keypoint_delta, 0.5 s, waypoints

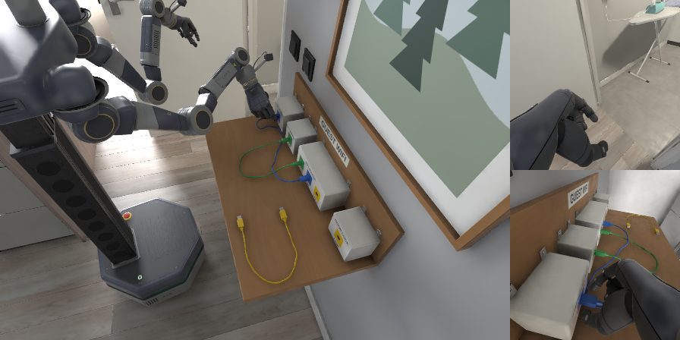R 69 718 868, 49 87 6, 15 -1 -99, 19, tips 15 23 124, 19 71 126, 7 44 67, -10 41 60, -22 41 54. L -254 614 1239, 47 88 -4, -9 0 -100, 20, tips 14 -22 124, 15 -71 125, 7 -43 74, -10 -40 66, -22 -39 59. Base. Camera 766, 0 77 64, 100 0 0

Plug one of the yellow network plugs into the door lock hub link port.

R498492497500500504501500495t500498500i497500499m499500506r500500504l500499503 L500500500500500496500500505t500500500i500500500m500500500r500500500l500500500
